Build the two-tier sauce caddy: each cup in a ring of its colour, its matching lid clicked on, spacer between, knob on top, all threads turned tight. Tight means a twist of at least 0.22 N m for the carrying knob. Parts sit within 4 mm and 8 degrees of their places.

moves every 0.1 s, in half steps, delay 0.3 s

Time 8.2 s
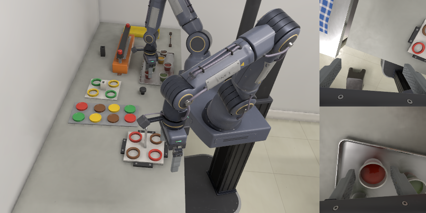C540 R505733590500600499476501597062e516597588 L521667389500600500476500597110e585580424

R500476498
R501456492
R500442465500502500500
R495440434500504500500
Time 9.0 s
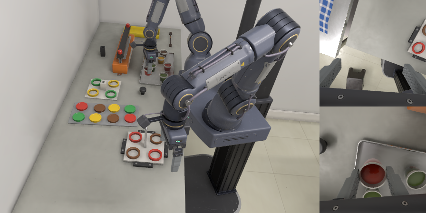C540 R504721580500600499478501598046e524588580 L522667389500600500476500597110e585580424

R492500387498506500500
R492500385498506502500
R492500387498506502500
R492498387498506500500
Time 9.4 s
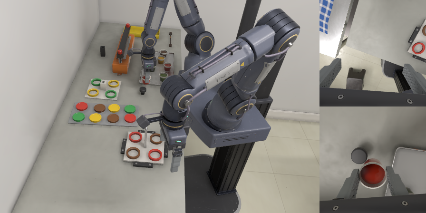C540 R502721557500600500483500599046e520586563 L521667389500600500476500597110e585580424

R493498391498508500500
R493500389498508500500
R491500389498506502500
R491500389498506502500
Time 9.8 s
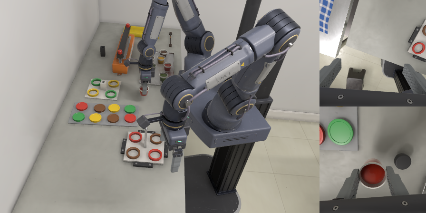C540 R500721533500600500488500599046e519586544 L522667389500600500476500597110e585580424

R491498389498506500500
R491498389498506500500
R491500391500506500500
R491500393500506500500
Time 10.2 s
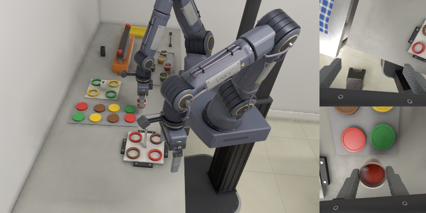C540 R498721508499600499494501600046e521589527 L522667388500600500476500597110e585580424

R491500391498508500500
R494498397
R496498420498504502500
R496498444498504502500
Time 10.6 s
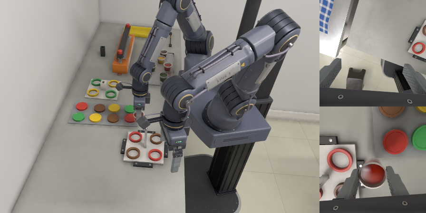C540 R496721485500600500498500600046e525594513 L522667388500600500476500597110e585580424

R497500473
R499500494
hold
hold
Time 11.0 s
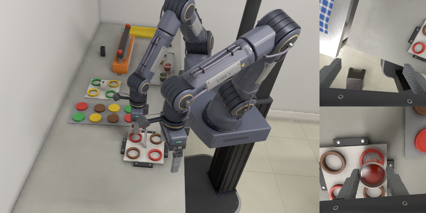C540 R494721468499600499502501600046e528599503 L522667388500600500476500597110e586580424

hold
hold
R501498504
hold
R499498504
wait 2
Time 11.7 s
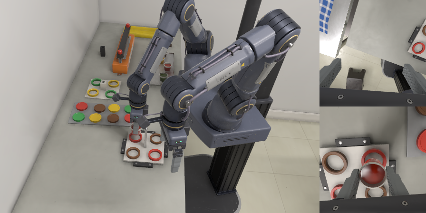C540 R494721468499600499502501600046e528600503 L522667388500600500476500597110e585580424

R502498502
R502508502
R501528504502500498500
R499542504
R500542502
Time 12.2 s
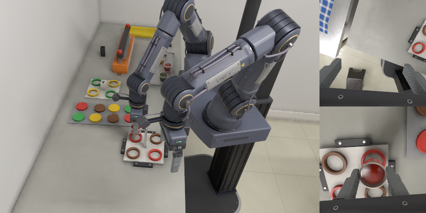C540 R494721469499600499502501600046e528600503 L522667388500600500476500597110e585580424

R502528502
R502514502
hold
hold
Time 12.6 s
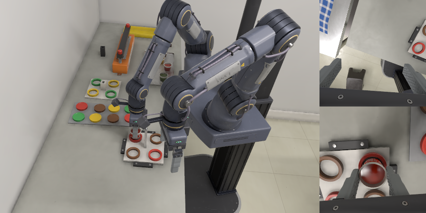C540 R494729469500600500502500600046e525604499 L521667388500600500476500597110e585580424

R502498502500500500520
hold
hold
hold
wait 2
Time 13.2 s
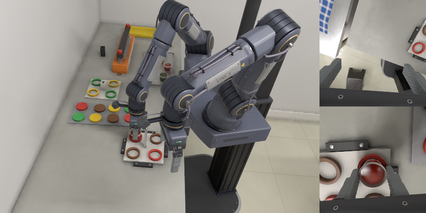C540 R494731469500600500502500600046e524606499 L522667388500600500476500597110e585580424

R502496502
R500480502
R495462507
R471456523500494500500
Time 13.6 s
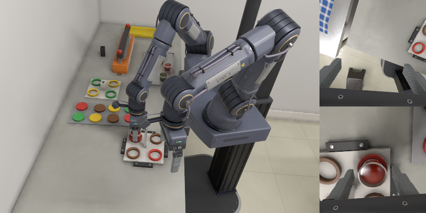C540 R494731469500600500502500600066e524606499 L522667388500600500476500597110e585580424

R446462543500488500500
R425482556500484500500
R416502560500480500500
R411510566500480500500
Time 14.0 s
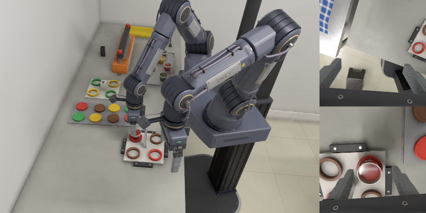C540 R490723472500600500499500600066e524602503 L522667388500600500476500597110e585580424

R411510566500480500500
R416510564500480502500
R413510566500480502500
R416510564500482500500
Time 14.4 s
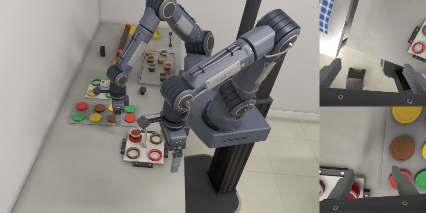C540 R472724485501600500485500599066e512603513 L521667388500600500476500597110e585580424

R414510564500482500500
R414510564500480500500
R414510564500480500500
R414510564500480502500
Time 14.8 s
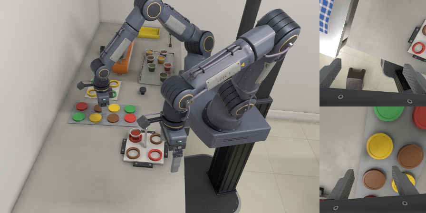C540 R453726498501600500471500596066e501608523 L522667388500600500476500597110e586580424

R418510563502482502500
R437506546500486500500
R455504535500490500500
R478502519
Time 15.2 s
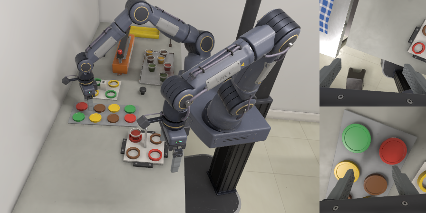C540 R434728512500600500457500590066e490617533 L521667389500600500476500597110e586580424

hold
hold
hold
hold
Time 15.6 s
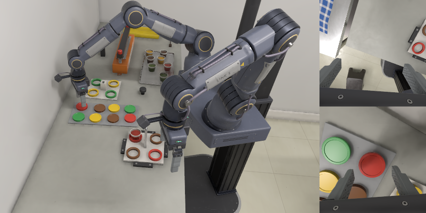C540 R426729518501600500452500588066e486624537 L521667389500600500476500597110e586580424

R502498500
R502498498
hold
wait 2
R502516502500498500500
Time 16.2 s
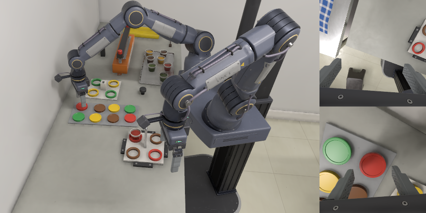C540 R426729517500600500452500588066e486624537 L522667389500600500476500597110e586580424

R500534502
R500540500
R502534500500500502500
R504520503
hold
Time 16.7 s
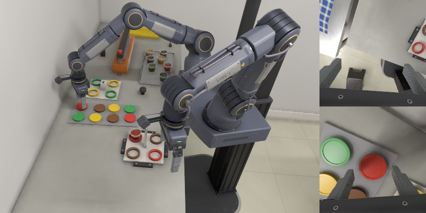C540 R426733517501600500451500587066e485627537 L522667389500600500476500597110e586580424

hold
hold
R502498500500500500480
hold
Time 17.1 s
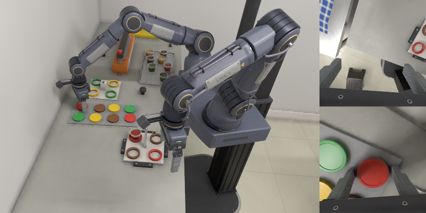C540 R426738517500600500451500587066e484629536 L522667389500600500476500597110e586580424

hold
hold
hold
hold
R502488500
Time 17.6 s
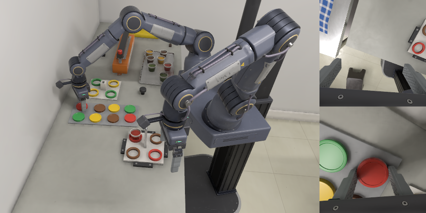C540 R426738517500600500451500587054e484629536 L522667389500600500476500597110e586580424

R504470499500500500490
R523458486500504500500e519462487
R553462465500510500500e531448473
R576470448500514500500e539444464
R587476442500514500500e541448461
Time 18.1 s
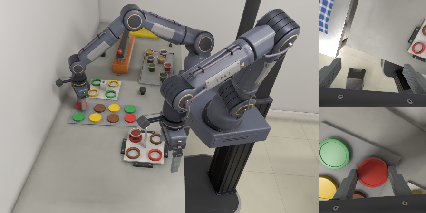C540 R427734517500600500452500587054e485627536 L521667389500600500476500597110e586580424

R587480442500516500500e544454459
R587482442500516500500e544460457
R587482442500516498500e546464457
R587480442500516498500e550466458
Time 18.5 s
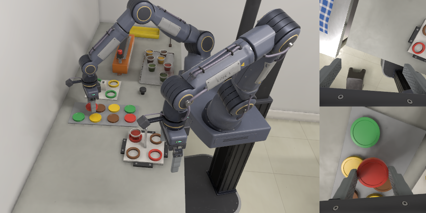C540 R443728505499600500460499592054e493615530 L522667388500600500476500597110e586580424

R590482441500516500500e552470456
R590482441498516500500e554472457
R585482442498516500500e556474459
R587482442500516500500e558478459
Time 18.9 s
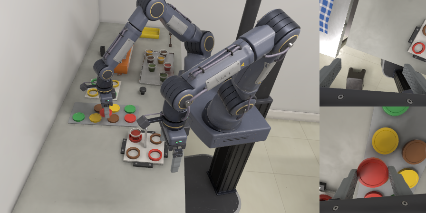C540 R461724493500600501472499596054e503607521 L522667388500600500476500597110e586580424

R585482442500514500500e560482462
R587482442500514498500
R575484452500514498500
R557488463500510500500
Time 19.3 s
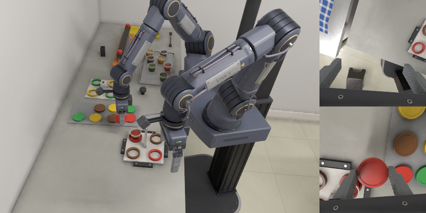C540 R479721480499600500483499599054e516601511 L522667388500600500476500597110e585580424

R532494481498506500500
R513498494
R504498501
hold
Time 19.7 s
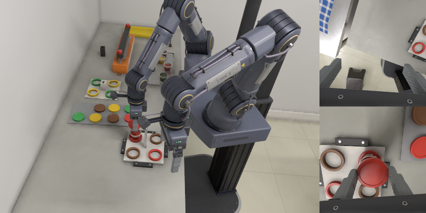C540 R493718470499600501492499600054e528598505 L522667388500600500476500597110e585580424

hold
R500516500
R498534500
R500542500
R500542500
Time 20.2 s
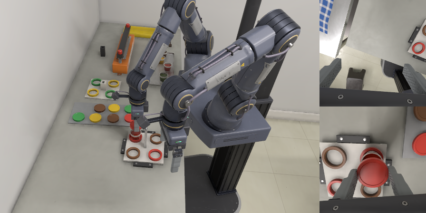C540 R494718469500600500493500600054e528598505 L522667388500600500476500597110e585580424

R502538502
R502530502
R502520502
R502520502500500500500
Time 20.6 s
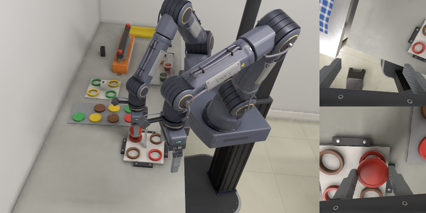C540 R494726469500600500493500600054e525603501 L522667388500600500476500597110e585580424

R502514502
R502510502
R502508502
hold
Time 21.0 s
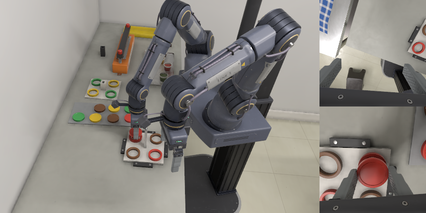C540 R494728469500600500493500600054e524604500 L522667389500600500476500597110e585580424

hold
R502508502500500500511
hold
hold
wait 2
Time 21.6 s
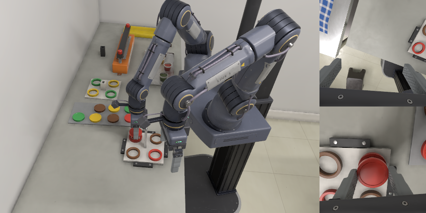C540 R494728469500600500493500600054e525604500 L522667388500600500476500597110e585580424

hold
R501486504
R501466506
R503460529
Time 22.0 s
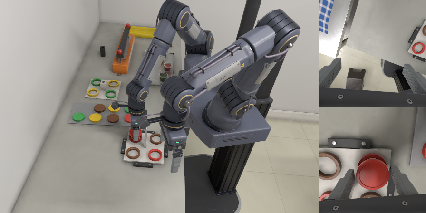C540 R494729469500600501493499600065e524605499 L522667388500600500476500597110e586580424

R506472568
R509484599
R510494614
R508500613
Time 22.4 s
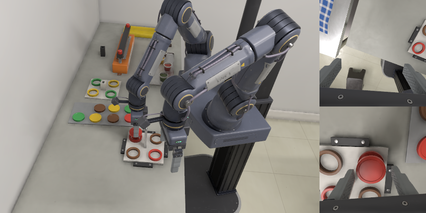C540 R494724471500600500492500600065e526601503 L522667388500600500476500597110e586580424

R508500615
R510500616
R510500614
R511500612
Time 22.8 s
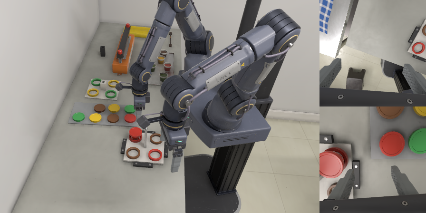C540 R496722493500600500493500600065e523594515 L522667389500600500476500597110e585580424

R509500611
R508500613
R510500614
R510500614
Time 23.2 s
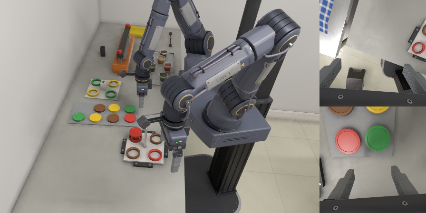C540 R498722517500600500492500600065e519589530 L522667388500600500476500597110e585580424

R510500616
R509500611
R510500614
R508500613
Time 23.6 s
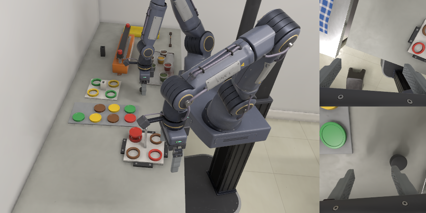C540 R500723541500600500493500600065e516588547 L522667389500600500476500597110e585580424

R508500615
R508500613
R511500612
R510500614
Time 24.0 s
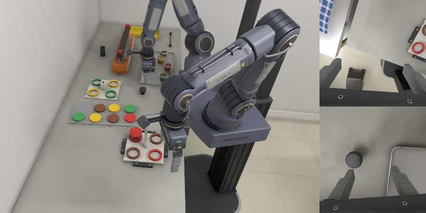C540 R501723565500600500492500600065e518588567 L522667389500600500476500597110e585580424

R510500616
R510500614
R511500612
R512500614
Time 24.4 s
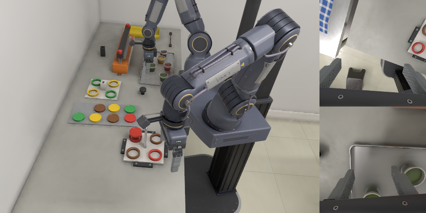C540 R503723589500600500492500600065e525589583 L522667389500600500476500597110e585580424

R511502612
R510500595
R507500574
R506498544
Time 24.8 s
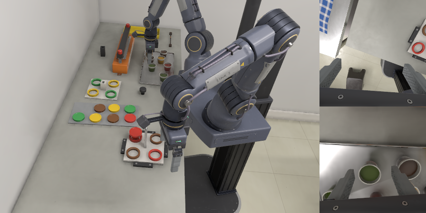C540 R505723613500600500492500600065e530592595 L521667389500600500476500597110e585580424

hold
R502498502
hold
hold
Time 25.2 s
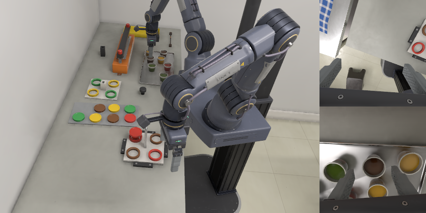C540 R506723629500600500493500600065e531596601 L521667389500600500476500597110e585580424

R504522499500500500497
R507542497
R505548497500502500500
R502540498
